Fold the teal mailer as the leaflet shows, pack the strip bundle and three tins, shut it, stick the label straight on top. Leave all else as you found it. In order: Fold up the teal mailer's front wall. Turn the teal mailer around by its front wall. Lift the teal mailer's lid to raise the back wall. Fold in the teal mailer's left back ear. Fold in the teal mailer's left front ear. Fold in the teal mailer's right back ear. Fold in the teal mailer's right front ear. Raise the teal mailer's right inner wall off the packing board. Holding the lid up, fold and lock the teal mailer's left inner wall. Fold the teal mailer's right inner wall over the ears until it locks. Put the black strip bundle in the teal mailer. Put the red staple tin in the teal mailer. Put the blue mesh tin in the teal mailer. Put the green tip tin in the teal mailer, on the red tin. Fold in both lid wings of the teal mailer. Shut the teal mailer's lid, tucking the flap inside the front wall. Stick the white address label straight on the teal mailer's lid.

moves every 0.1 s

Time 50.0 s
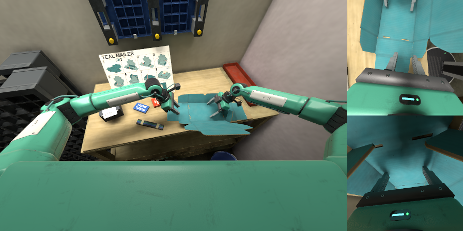C557 R557659358449586499502499400096e640579291 L505642345557582501498503400047e387596311 E500557

R500509499501500499500 L489525468507509486500
L498520475506507488500
L500512485503504492500
L500506493501502496500
hold
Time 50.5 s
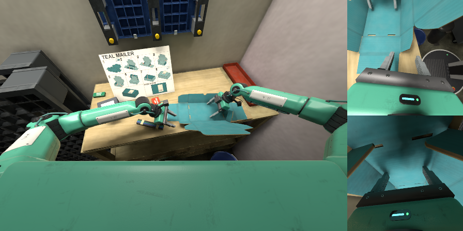C557 R557659359449586499502499400096e640579292 L502651335571570501490512401060e377604298 E500557

hold
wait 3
L500500501
hold
hold
hold
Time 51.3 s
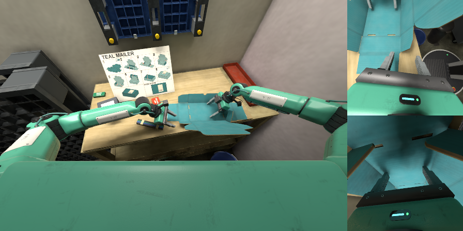C557 R557659358449586499502499400096e640579292 L502651335571571501489512401060e377604298 E500557

L506503500
R500510499 L513506499
L524511497
L530514499500500500495
L524511510
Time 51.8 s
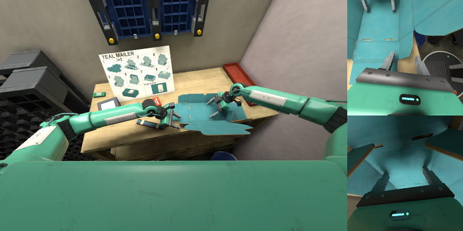C557 R558659359449586499502499400096e640579292 L511655334571571501489512401055e385609301 E500557

L514504522
L507496528500499500500
L505489530
L511486527
L519485522500500500490
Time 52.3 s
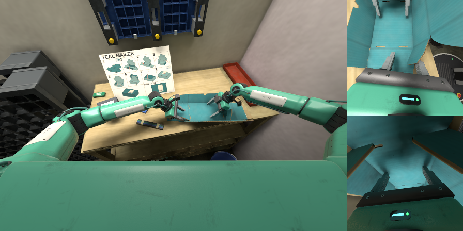C557 R558659359449586499502499400096e640579292 L517653348571571501490512401055e393607308 E500557

L527489514
L531495507501500500474
L530504496
L526510487e519506504
L518511485
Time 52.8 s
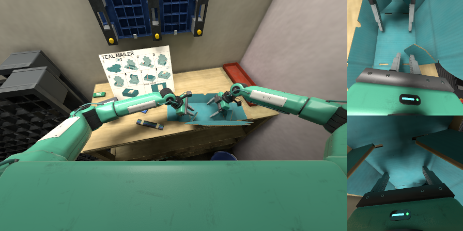C557 R557659358449586499502499400096e639579291 L532652349571571502490513401025e406608314 E500557

L509508489
L499504498
L488500507500500502500
L475498517499500504500
L464496523499500506500
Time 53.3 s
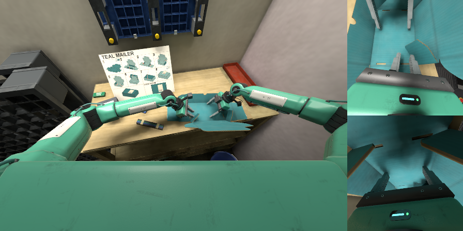C557 R557659359449586499502499400096e639579292 L529654350568573501489512401025e405607314 E500557

L452495525500500505500
L444494525500500504500
L443495526500500503500
L449495531500500504535
L469497543500500509500
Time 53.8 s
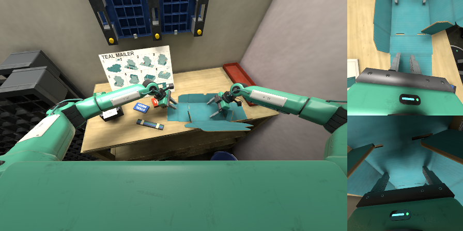C557 R558659358449586499502499400096e640579291 L501651365562578502489511401038e390599312 E500557

L494500552499500514500
R500510499 L523507541499500511500
L541515520500500506495
L535517496
L519512481
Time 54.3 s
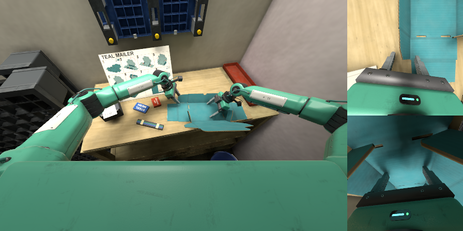C557 R557659358449586499502499400096e639579291 L510656380550586501487508401055e409596322 E500557

L506505471
L502498467
L509494468
L520492473500500500490
L529493483
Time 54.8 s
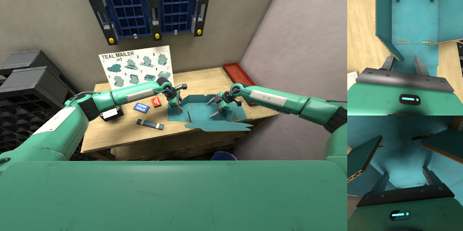C557 R558659358449586499502499400096e640579291 L516655364550586502487509401046e406597320 E500557

L534497492500500500478
L532501506
L528503515
L519504518
L511505514
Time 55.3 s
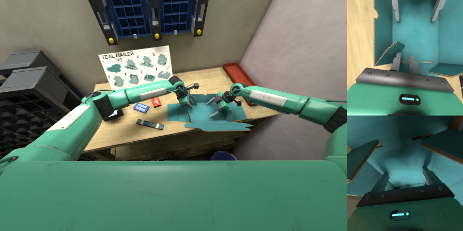C557 R557659358449586499502499400096e639579291 L531656367550587501487509401024e421598324 E500557

L500502505500500500500
L489498495
L476494486
L467491479501502500500
L462492479503511503500
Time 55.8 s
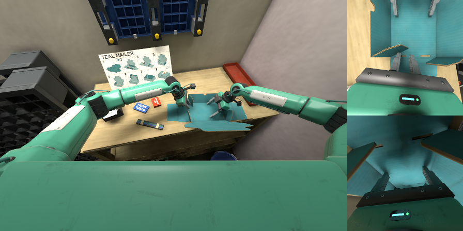C557 R557659358449586499502499400096e639579291 L523654363550587501486510401024e412597322 E500557

L463495484506521506535
L468498490509530509500
L474501495510536510500
L477502498511538511500
L477501499511538511500
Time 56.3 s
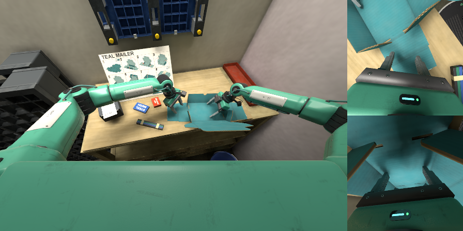C557 R557659358449586499502499400096e640579291 L507653359534594494435519426059e404590323 E500557

L476501498511538511500
L477502498512538511500
L478503498511536510500
L481506498509532509500
L488510499507522506500
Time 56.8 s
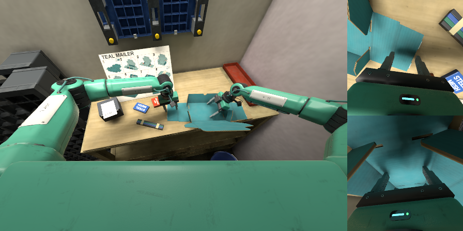C557 R557659358449586499502499400096e640579291 L495655358513599498402512488059e403582325 E500557

L496515500504511503500
L501515500
L502512500
L501507500
hold
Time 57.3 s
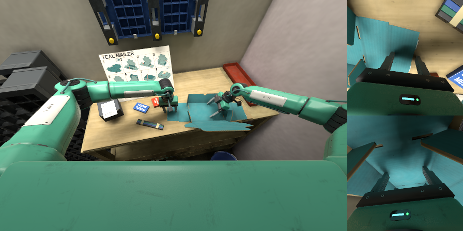C557 R557659359449586499502499400096e639579292 L495660358509600501400509498059e405583326 E500557

hold
L505503499500500500500
L510502499
L512501499500500499500
L510500499
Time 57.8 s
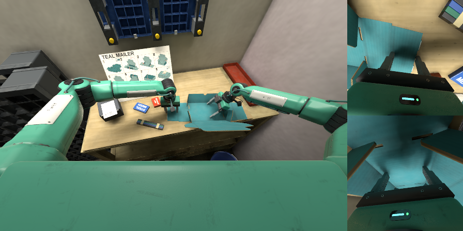C557 R558659359450586499502499400096e640579292 L497660358507600500400507498060e408583327 E500557

L507495500500499497500
L508488500500500494500
L510480500500500489500
L513474500501500485500
L518473499501500485500
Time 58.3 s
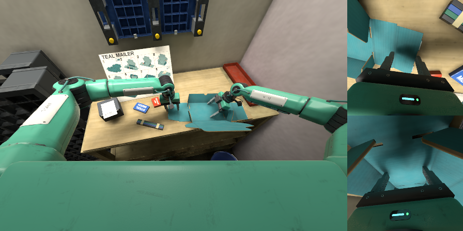C557 R558659359450587499502499400095e640579291 L499653358518598501402518498060e403582325 E500557

L525475499500500487500
L534481500500500490500
L540488500500500493500
L540497500
L533506500
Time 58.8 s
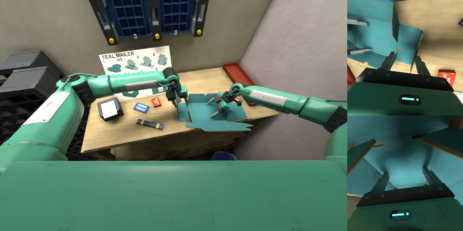C557 R558659359450586499502499400095e639579292 L514642359529596501404529498059e410580328 E500557

L522509500
L511508500
L500500500500500497500
L490492499500500495500
L477485499500500492500
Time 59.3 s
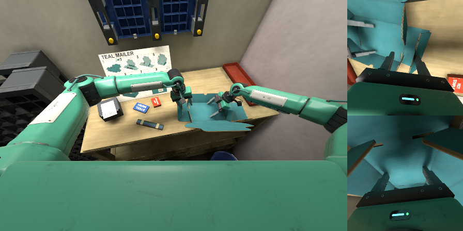C557 R557659358449586499502499400095e639579291 L517643358533594500406533498059e411582328 E500557

L467482499501500489500
L458491498501500484500
L455504498500500480500
L460517499500500478500
L473525499500500479500
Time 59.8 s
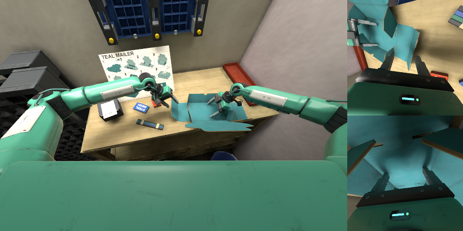C557 R558659359450586499502499400095e640579291 L497642358560580501420560498059e383589312 E500557

L495527500500500488500e491521482
L513524501500500498500
L519518501500500503500
L514513500500500503460
L506506500500500502460
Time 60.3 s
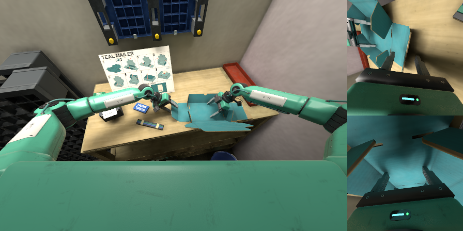C557 R557659359450586499502499400095e639579291 L500653358566575501425566498046e385597310 E500557

L501502499500500501460
L499500500500500500475
L500500500500500500500
hold
L501498500
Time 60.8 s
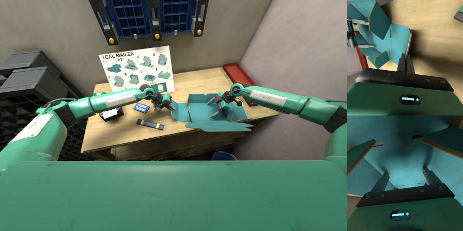C557 R558659359450586499502499400095e640579291 L501654358565576501424565498002e385597310 E500557

L502494500500500501500
L504488500500500503500
L509479500500500507500
L515472501500500510500
L522469501500500512500
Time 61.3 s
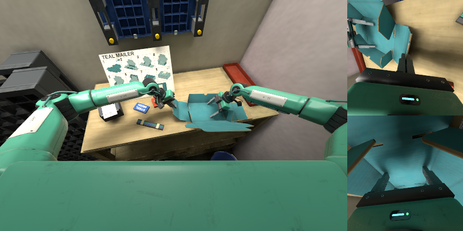C557 R558659359450587499502499400095e640579291 L503646358556583501417556498002e390590316 E500557

L527472501500500512500
L531479501500500513500
L532485501500500515500
L533492501500500516500
L534497501500500516500
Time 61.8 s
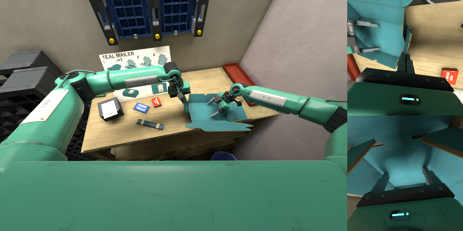C557 R558659359450587499501499400095e640579292 L518634358530595500405530498002e412576330 E500557

L534504501500500516500
L532508502500500515500
L523510501500500512500
L514510501500500508500
L502508501500500501500
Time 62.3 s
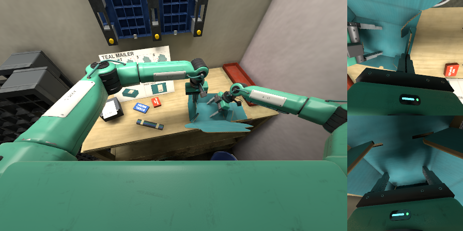C557 R557659359449586499501499400095e639579292 L531634359506600500400506498002e438570334 E500557

L492506501501500495500
L480504501501500490500
L471503500501500487500
L468507500501500486500
L470511500500500486500
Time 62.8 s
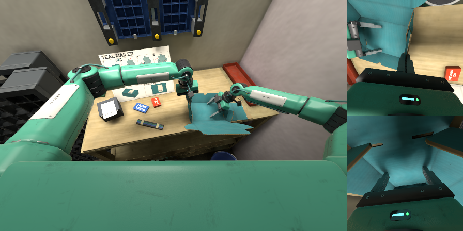C557 R557659359450586499502499400095e639579292 L522633358526597501404526498002e418575332 E500557

L473514500500500486500
L475516500500500486500
L480515500500500488500
L488511500500500491523
L495507500
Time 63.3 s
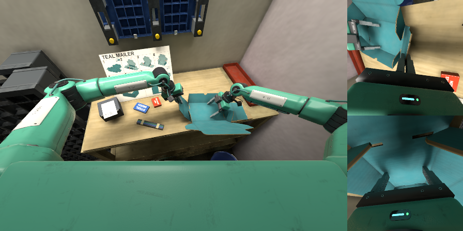C557 R558659359450587499502499400095e640579292 L510638358547588501412548498015e398584323 E500557

hold
hold
L499498499
L496495500500500499500
L492489500
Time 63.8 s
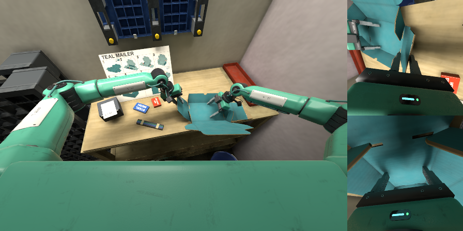C557 R558659359450586499501499400095e639579291 L509638358549587501413549498025e396584322 E500557

L485481498500499498500
L480474495499496497535
L480480487495484496500
L484489478491472495500
L488496471489466494500
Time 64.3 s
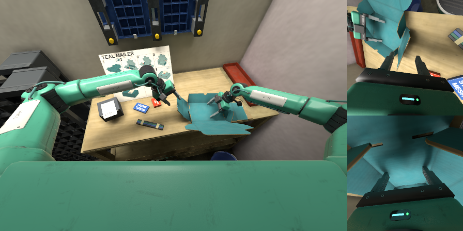C557 R558659359450586499501499400095e640579291 L501628352553585507419553475060e384581316 E500557

L491498468488466494500
L495501462486467492500
L499503457485469489500
L502504451483470486500e488526476
L505504450484470486500
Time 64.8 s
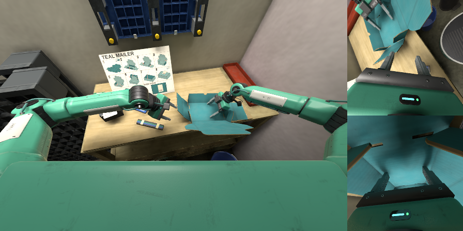C557 R558659359450586499502499400095e640579292 L498629331559579519459549423060e374591305 E500557

L513505457488471489500
L521505467493473493500
L520504480497480496500
L514502490499487498500
L506501496
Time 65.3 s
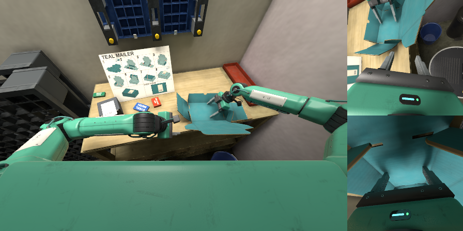C557 R557659359450586499502499400095e639579292 L506631315557574534501541409060e384610300 E500557

L502500499500498500500
hold
hold
L499500500
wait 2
L499500499
hold
L499501500
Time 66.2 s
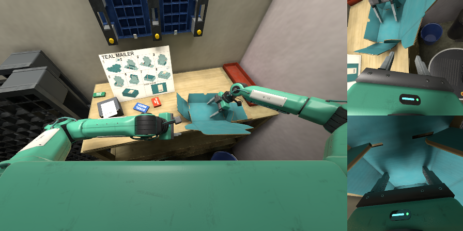C557 R558659359450586499502499400095e639579292 L507631315557574535502541409060e385611300 E500557

hold
hold
L505501499
L511502498
L521505497
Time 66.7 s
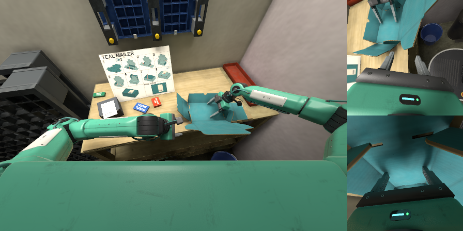C557 R558659359450586499502499400095e640579292 L509632315557574535502541409060e387612300 E500557

L531506497
L540505498
L542503501e546509516
L536499506
L527494512500500500465
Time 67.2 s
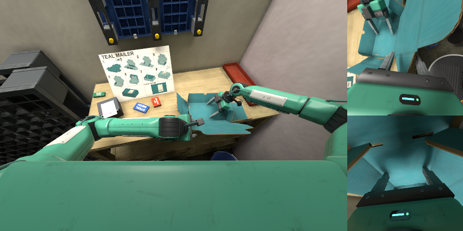C557 R557659359450586499501499400095e639579292 L528633315557575535502541409060e408618307 E500557

L516490517
L509487520
L504489517
L502492512500500500475
L500495506
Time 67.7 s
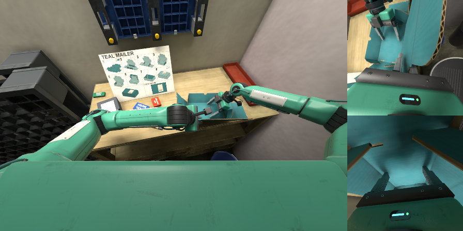C557 R557659359450586499502499400095e639579292 L534628323556575535502541409004e414614312 E500557

hold
hold
R498509499 L500499499
R499504500501500500500
R501496501501500502500
R506480505501500503500
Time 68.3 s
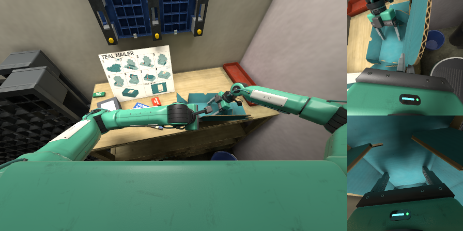C558 R558658358449586499502499400095e640578290 L534628323556575535502541409002e414614312 E500557

R512463508501499504474 L499499499
R518450509 L495498499498501499500
R524448510e509478494 L491497501495501499500
R531459512 L486497503493500498500
R538476512 L481497505491499498500
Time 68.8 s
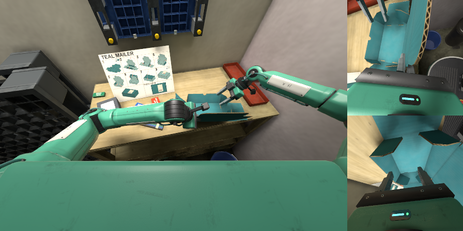C558 R569636364446584499502500400069e645570286 L531627324558576529502535406002e410613311 E500557

R542492510 L478497505490499498500
R543502510 L476496505490500498500
R542511511 L476497505490500497500
R542517514 L477497506491500496500
R543524517 L480498507491500495500
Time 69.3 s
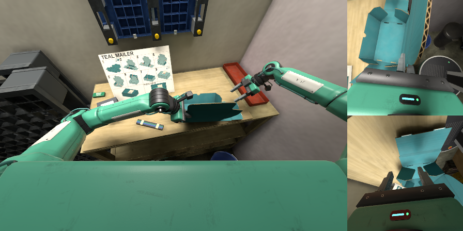C558 R593639371445584499503500400069e646571284 L519625328562577515503517402002e396610308 E500557

R542530517 L484498506492500495500
R532535512e486515517 L489499505493500496500
R517537507e486514514 L494500503495500498500
R505529503 L497500501
R499518500
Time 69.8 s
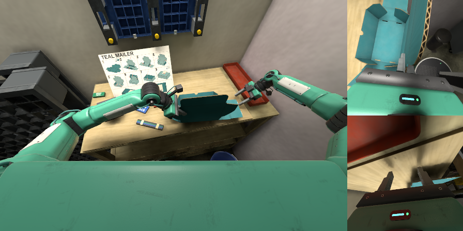C558 R607656377445584498503500400069e640578290 L514624330567574507503507400002e390609304 E500557

R498508499 L499501499
hold
R499499499
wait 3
R499498499
R498498499
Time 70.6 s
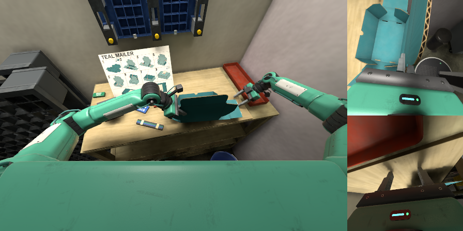C558 R607658377446584499502500400069e639579290 L514624330567574507503507400002e390609305 E500557

hold
hold
hold
R494499499
R489499499
R482499499
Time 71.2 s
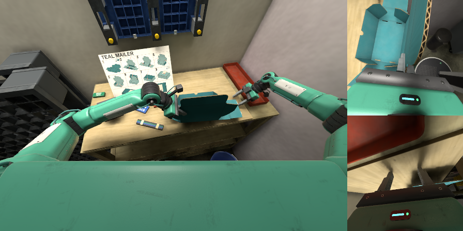C558 R604658377445584499503500400069e639579291 L514624330567574507503507400002e390609305 E500557

R478498498
R480495498497500500500
R484491499494499500510 L500501499
R484486502490497500500 L504502499500500503500
R483482503486496500516 L508503499499500506500
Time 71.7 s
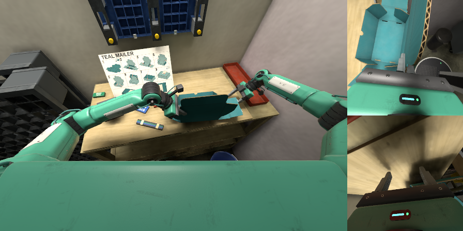C558 R595655377446583490505491400079e636578295 L515625331565575508504507400002e391609306 E500557

R481482504485495499500 L510504499499501508500
R479484503485495498510 L509505499500501508500
R479486502486496497500 L506504498500501505500
R478488502487496497508
R477488502488496498500 L500503499
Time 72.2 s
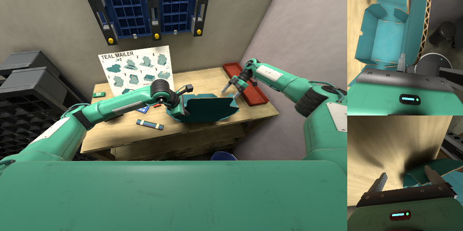C558 R585648379450579464512465407108e621577310 L519625330557582508503507400002e399606311 E500557

R476490501490496498500
R474491500494490498500
R471493499497483497500
R471496498496478496500
R474497496495475495500
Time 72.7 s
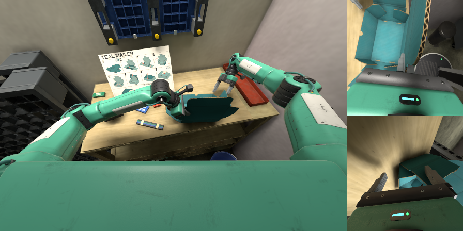C558 R571644380466576444531453417108e604576322 L519625331557582508503507400002e399606311 E500557

R480498489497479495500 L499502501
R487498481500485495500 L500502503
R495496476502491496500 L500501506
R498493476503495498500e525489491 L501501510502500501500
R499493478502499499500 L500500513502500500500
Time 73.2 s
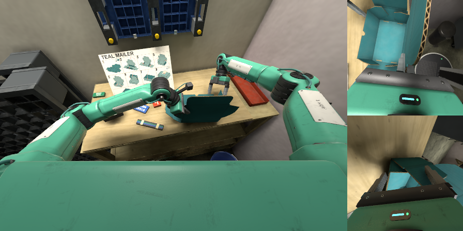C558 R566643371487578438548450428108e606573322 L519625333557582507502507400002e399605312 E500557

R497493481500501499497 L500500513
R495494488497502497500 L499500510
R494495494494503496494 L500500506502499500500
R493497497493505496500 L500499503
R493498498494506495500
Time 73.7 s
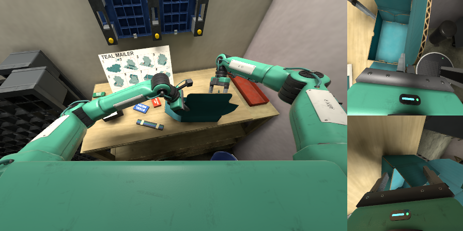C558 R564640366488575435541444428099e608571320 L519624337557582506501507400002e400604313 E500557

R495498498496506494500
R495498497498507494494 L501499501
R493499497500510492500
R491501498501514490494
R491502498504515489500
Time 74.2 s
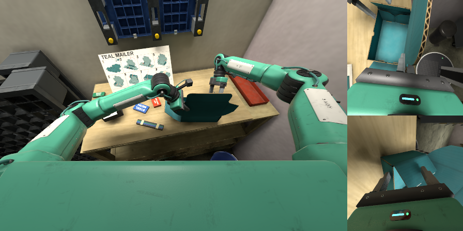C558 R561640366488575435520438424088e607571321 L519624337557582506501507400002e400604313 E500557

R491503498507514489494
R492505498511512489500
R494506498514511490494
R495507499516509491500
R496508499518508491520
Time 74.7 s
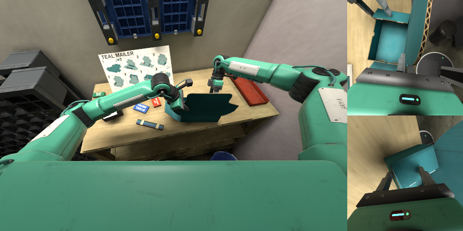C558 R558643366492589456492455411076e615566317 L519624337557582506500507400002e400604313 E500557

R498505504516507493500
R501502508514507496518
R506501507511513497500
R510500503508520496500
R513500498504528494500
